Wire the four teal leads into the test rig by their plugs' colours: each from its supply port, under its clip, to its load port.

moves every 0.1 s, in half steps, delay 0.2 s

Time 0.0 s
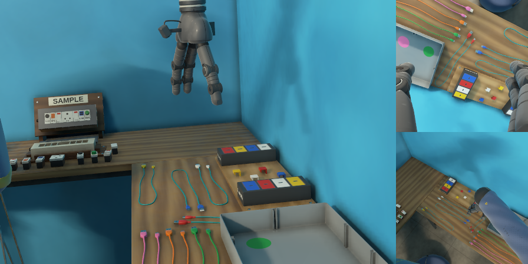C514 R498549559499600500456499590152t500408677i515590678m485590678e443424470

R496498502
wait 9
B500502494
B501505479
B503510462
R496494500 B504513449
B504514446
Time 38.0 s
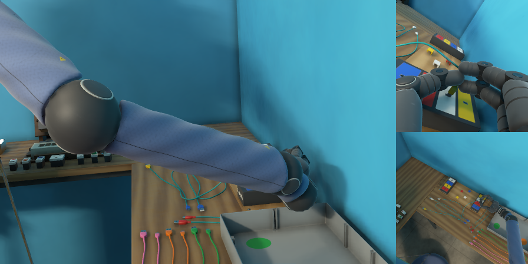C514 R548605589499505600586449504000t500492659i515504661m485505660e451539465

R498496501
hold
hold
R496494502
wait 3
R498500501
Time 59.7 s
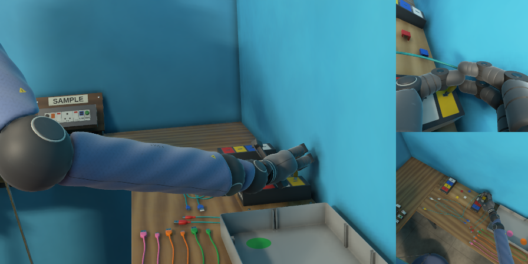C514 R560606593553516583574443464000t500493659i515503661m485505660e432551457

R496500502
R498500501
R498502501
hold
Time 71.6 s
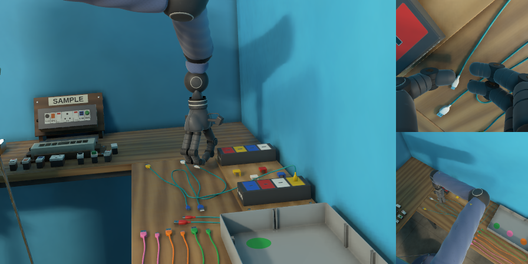C514 R497625666500600499444499417019t500479658i515520660m485519660e492494568

R498508501
R496504502
hold
hold
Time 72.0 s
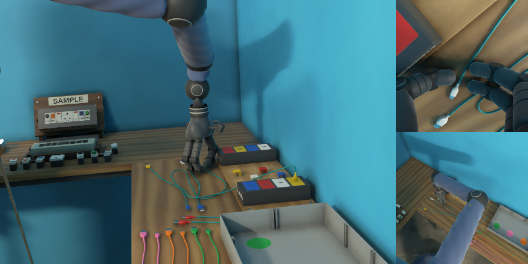C514 R498630666500600499444500417018t500479658i515520660m485520660e491497569

R496500502t500499501
R496498502t500504501i500496501m500497501
Rm500496501
Rt500504500i500495500m500495500
Rt500504500i500495500m500495500
Ri500495500m500495500
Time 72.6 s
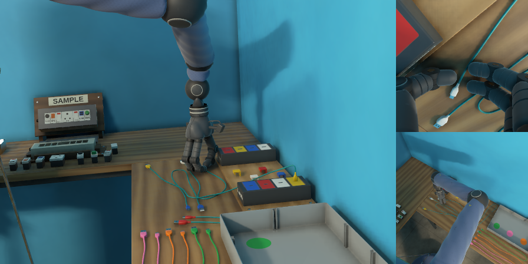C514 R498630666500600499444500417014t500482659i515518660m485518660e491497569

Rt500503500i500495500m500495500
Rt500503500i500495500m500495500
Rt500504500i500495500m500495500
Rt500504500i500495500m500495500
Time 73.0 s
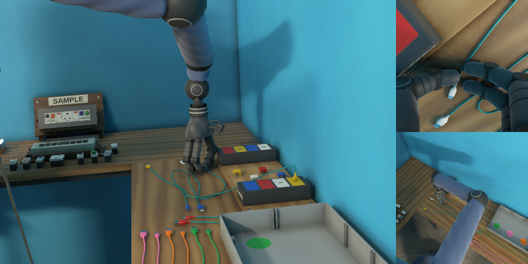C514 R498630666500600499444500417005t500485658i515513660m485513660e491497569

Rt500504500i500495500m500495500
Rt500504500i500495500m500495500
Rt500504500m500501500
Rt500505500
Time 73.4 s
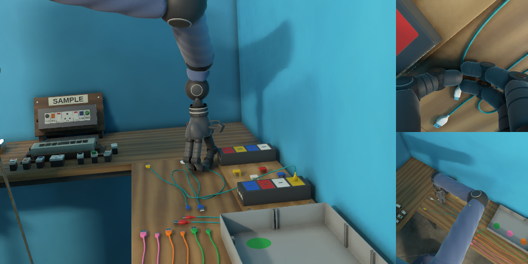C514 R498630666500600499444500417000t500489659i515507660m485507660e491497569

Rt500501498m500498499
Rt500502498i500497498m500495499
Ri500496498
R498500501t500503498m500496499
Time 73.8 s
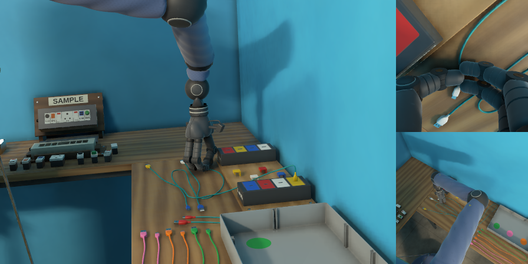C514 R498630666500600499444500417000t500491659i515506661m485507660e491497569

hold
hold
hold
R498494501
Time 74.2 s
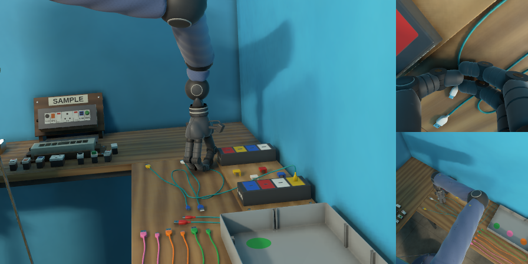C514 R498630666500600499444500417000t500491659i515504660m485505660e491497569

R498488501
R496478502i500497498
R496472502t500504498m500497498
R498466501t500504497i500496498
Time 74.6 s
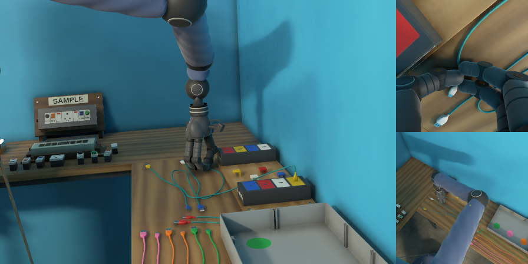C514 R498630666500600499444500417000t500491659i515504660m485504660e491496568

R498466501t500505497m500496498
R496476502
hold
hold
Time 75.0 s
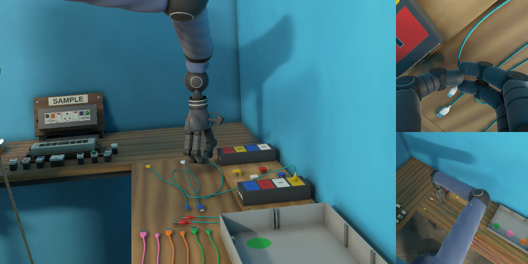C514 R498623666501600500444500417000t500491659i515504660m485504660e492493567

hold
R498498501
R498486501t500507495i500494496m500494496
R499464498t500508495i500493496
R504444494507516501500
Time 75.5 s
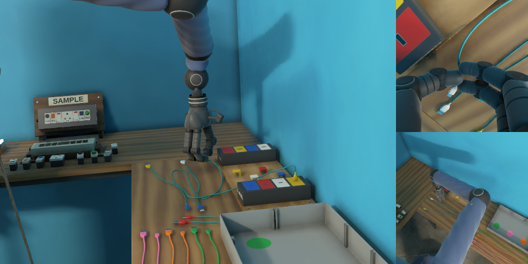C514 R498622666500600499444500417000t500491659i515504660m485504660e492492567

R508432485517548503500m500493496
R511432474526570507500e514506378
R518434466529578512500t500509495e508514366
R525438460531580516500
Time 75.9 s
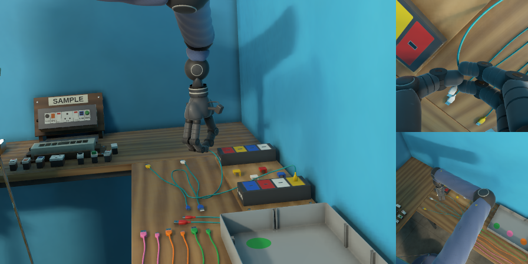C514 R499612664500600505432504427000t500491659i515504660m485504660e494489558

R529444456530580518500
R531456450530578523500
R534464444531576529500
R536474439529574535500
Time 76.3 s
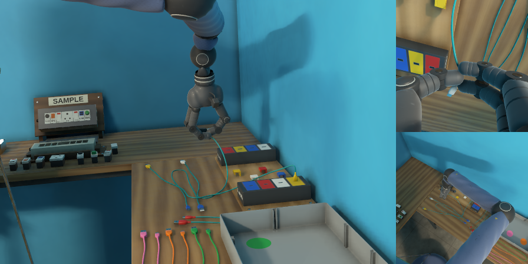C514 R504599657499596526403505478000t500491659i515504660m485504660e495493529

R540482437528574537500e454548371
R541488439529572539500e448552381
R541494436529570544500e442554386
R540500434529566548500e439554399
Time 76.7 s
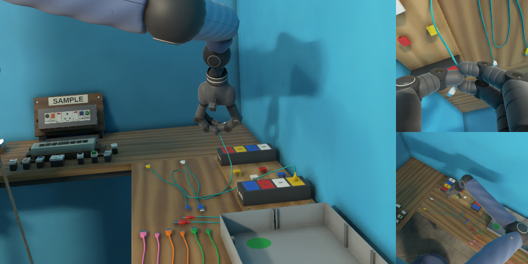C514 R512593645498589546407481531000t500491659i515504660m485504660e487502501

R541502436530564550500e437552409
R540504437529562552500e439550421
R540502437529558557500
R541502436528554560500
